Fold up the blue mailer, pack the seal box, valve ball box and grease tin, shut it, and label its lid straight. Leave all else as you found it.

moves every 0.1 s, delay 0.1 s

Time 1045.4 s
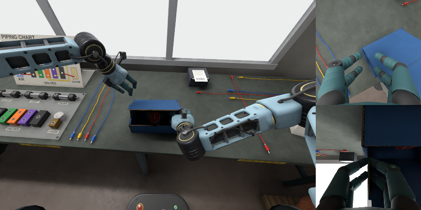C551 R521616334500550586400501499000t519494630i519506630m481506630r481494630e590556296 L468595353529593521585485450027t519521631i519478631m481478631r481522631e395533287 E500551

L554509521493514499500e558511534
L552517514495511500500
L549526506498506500500
L545531499500503500500
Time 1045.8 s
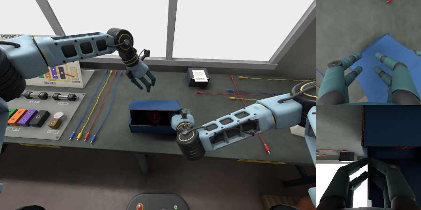C551 R521616334500551586400501500000t519494630i519506630m481506630r481494630e589556296 L488599361532594507576479438027t519521631i519478631m481478631r481522631e416537300 E500551

L530524496
L514513497
hold
hold
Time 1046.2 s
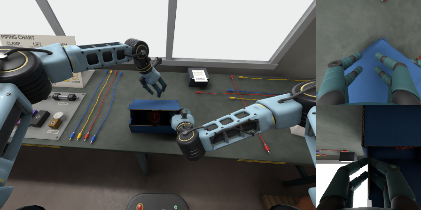C551 R521616334500551586400501500000t519494630i519506630m481506630r481494630e589556296 L497607360532594506575479437027t519521631i519478631m481478631r481522631e426541303 E500551

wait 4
L499500498
hold
hold
L499499499
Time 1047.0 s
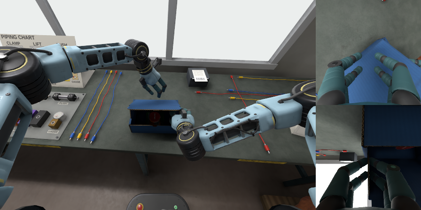C551 R521616334500551586400501499000t519494630i519506630m481506630r481494630e589556296 L497607360532594507575479437027t519521631i519478631m481478631r481522631e426541303 E500551

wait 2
Rt500513493i500478486m500477486r500522487 Lt500512500i500488500m500488500r500512500
Rt500501500i500501500m500501500r500501500 Lt500524500i500477500m500476500r500524500
Rt500498500i500502500m500502500r500498500 Lt500531500i500469500m500469500r500531500
Rt500496500i500504500m500504500r500496500
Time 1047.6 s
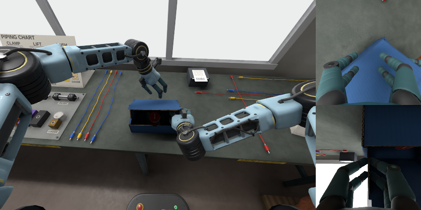C551 R521616334500550586400501499000t519493630i519508631m481508631r481493631e589556296 L497607360532594507575479437057t519538632i519464632m481464631r481536632e425541303 E500551

Rt500489500i500510500m500510500r500489500
Rt500484500i500515499m500514499r500485499
Rt500489501i500511500m500510500r500489500
Rt500496500i500506500 Lr500503500
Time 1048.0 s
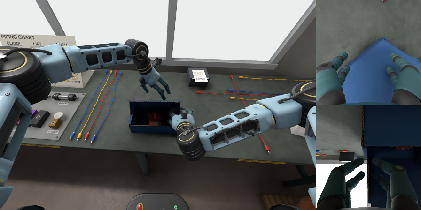C551 R521616334500550586400501499023t519480630i519519631m481519631r481482631e589556296 L497607360532594507575479437092t519554631i519446631m481446631r481553631e426541303 E500551

hold
hold
R500495493499501499500 L500500499
R499488482497502499500
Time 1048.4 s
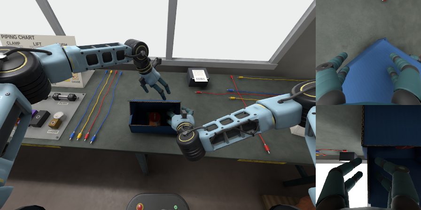C551 R521616334500550586400501500027t519479631i519522631m481521631r481479631e589556296 L497607360532594507575479437092t519554631i519446631m481446631r481555631e425541303 E500551

R499482472495503498500 L500501499r500502499
R499480468494504498500
R507483473492506496500e497492502 L500502499
R521490483489509493500 Lr500501500
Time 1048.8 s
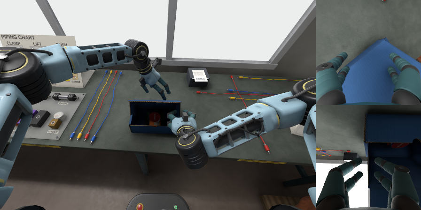C551 R521610325504556583400503503027t519479631i519522631m481521631r481478631e589555297 L497607360532594506575479437092t519554631i519446631m481446631r481556631e426542303 E500551

R532495492487510492500 L501502499
R534498496486509494500 Lr500499500
R529500494484505497500 L501505499
R521502492482501501500 L500512499
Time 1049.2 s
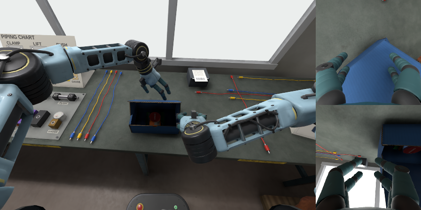C551 R530608322516566574401512511027t519479631i519522631m481521631r481478631e594551294 L497608361533594506575478437092t519554631i519446631m481446631r481556631e426542303 E500551

R515503490481499504500 L500518499r500499501
R512503489481498506500 L499521498r500498501
R511503489481497507500 L499521498
R511502489481497507500 L499521499r500496501
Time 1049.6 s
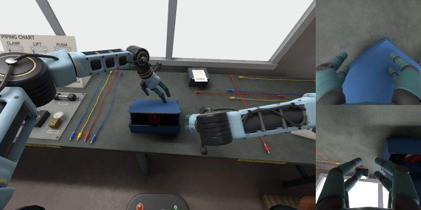C551 R537610318512583554401510508027t519479631i519522631m481521631r481478631e604550286 L497613361533594506575478437092t519554631i519446631m481446631r481558630e426545304 E500551

R511503490481497507500 L499520499
R511503490480497507500 L499518498501500502500r500494502
R509502492484497506500 L499516497502500503500
R505501495491498504500 L500514497503499504500r500492502
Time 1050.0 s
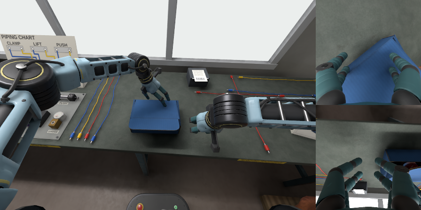C551 R541611314504594535400503503027t519479631i519522631m481521631r481478631e612549276 L497619360533594506575478437092t519554631i519446631m481446631r481558630e427548305 E500551

L500511497504499503500
Lr500491502
Lr500491502
Lr500491502
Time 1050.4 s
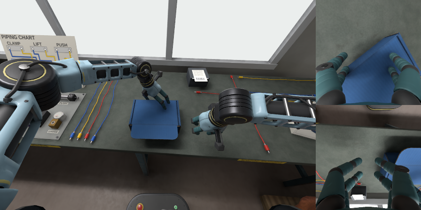C551 R542611313500596528400499501027t519479631i519522631m481521631r481478631e614550273 L498623360530595509576482437093t519554631i519446631m481445631r481557631e427548305 E500551

hold
Lr500490502
hold
Lr500489502
R498500500
hold
Lr500488502
hold
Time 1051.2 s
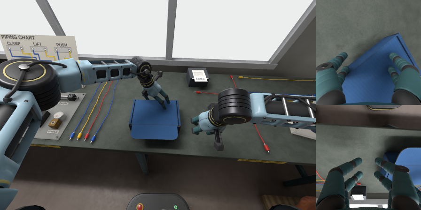C551 R542611313500596528400500501027t519479631i519522631m481521631r481478631e614550274 L498623360530595509576482437093t519554631i519446631m481445631r481556631e427548305 E500551

Lm500501501
Lr500487502
R496500498t500493500i500506500m500507500r500493500
R477500496499500500500t500481500i500518500m500519500r500481500e484495522
R456501493498501500500t500480500i500519500m500520500r500481500e467494541 Lm500502500
R442501491497501500500
R437502490497501500500 Lr500488502
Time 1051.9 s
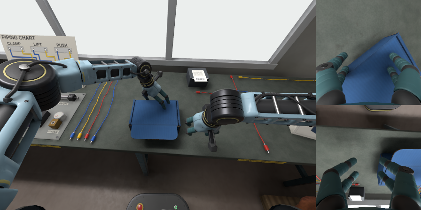C551 R535612312500596527400500502055t519463631i519535631m481535631r481465631e608549281 L497623360530595509576482437093t519554631i519446631m481444631r481555631e427548305 E500551

R437501489r500497500 Lr500487502
R437502489498501501500m500501500 Lm500502500
R438502489498501501500
R439505491497501501500e438504522
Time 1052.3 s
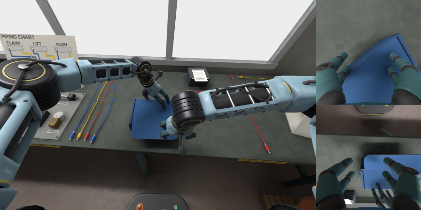C551 R515612309501597524400501503068t519458631i519541631m481542631r481459631e587548298 L498622360530595508576482437093t519554631i519446631m481445631r481555631e427548305 E500551

R441513494
R446521497
R464530499
R483535500
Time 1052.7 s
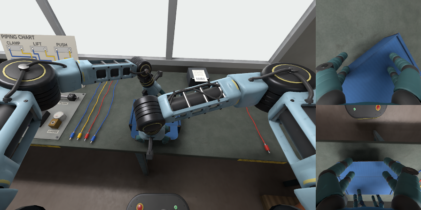C551 R493615306502598520400501504068t519458631i519542631m481542631r481458631e565551305 L498623360530595508576482437093t519554631i519446631m481446631r481555631e428548305 E500551

R496535500
R501531500 Lr500487501
R501529501501499500500 Lm500501500
R501527502502500500500 L499503499501500502500
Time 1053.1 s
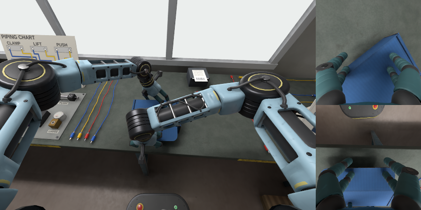C551 R486628306501598521400500504068t519458631i519542631m481542631r481458631e559558305 L498622360530595508576481437093t519554631i519446631m481446631r481554631e427548305 E500551

R501524502502500500500 L499503498501501502500
R502519501503500500500 L499503496501503501500r500489502
R502509502504500500500 L498501496500504498500m500502501
R501499503505500500500 L496500497499504494500
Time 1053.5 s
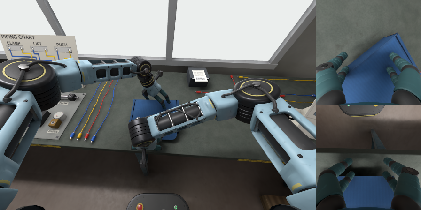C551 R486636306501597523400500504068t519458631i519542631m481542631r481458631e558562304 L498622359530595508575481437093t519554631i519446631m481445631r481553631e427548305 E500551

R501493503505500500500m500500501e498492501 L495498498498504491500r500492502
R500490503505500500500 L495497498497504489500r500496501
R501486505507500500500 L494496498496505488500m500505501r500504500
R501484506507501499500 L494495498496505487500r500509499
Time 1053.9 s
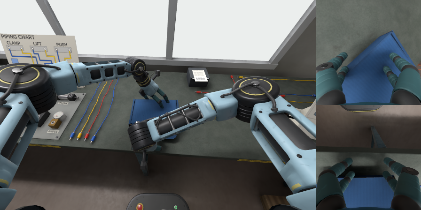C551 R487636307501596529400500503068t519458631i519542631m481543631r481458631e558560304 L497622359538592504570474434093t519554631i519446631m481443631r481545633e423551304 E500551

R502482508507501499500 L493495498495506486500m500506501r500509498
R501481509m500499500 L493495497494506485500
R502481512 L492495497493507484500m500507502
R502482514 L492495498492507484500
